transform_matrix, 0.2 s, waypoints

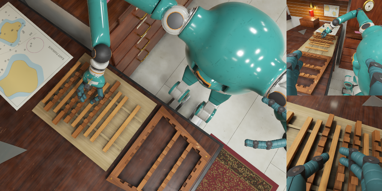R 529 -344 861, 64 7 -77, 32 -93 17, 20, tips 0 -19 145, 12 18 147, -12 18 147. L 267 204 1128, 19 -91 -38, -98 -21 3, 126, tips 0 75 145, 12 -74 147, -12 -74 147. Base. Camera 601 21 1836, -23 -19 -95, -64 77 0
right matrix: 0.703 0.317 0.637 0.529 0.353 -0.933 0.075 -0.344 0.618 0.172 -0.767 0.861; gripper: 0.020; thumb: 0.000 -0.019 0.145; index: 0.012 0.018 0.147; middle: -0.012 0.018 0.147
left matrix: 0.109 -0.976 0.187 0.267 -0.363 -0.214 -0.907 0.204 0.925 0.031 -0.378 1.128; gripper: 0.126; thumb: 0.000 0.075 0.145; index: 0.012 -0.074 0.147; middle: -0.012 -0.074 0.147
base: 0.000 0.000 0.000

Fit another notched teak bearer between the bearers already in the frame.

right matrix: 0.713 0.324 0.622 0.533 0.376 -0.925 0.051 -0.444 0.592 0.197 -0.782 0.857; index: 0.012 0.019 0.147; middle: -0.012 0.019 0.147
left matrix: 0.109 -0.976 0.187 0.267 -0.364 -0.214 -0.906 0.204 0.925 0.031 -0.379 1.128
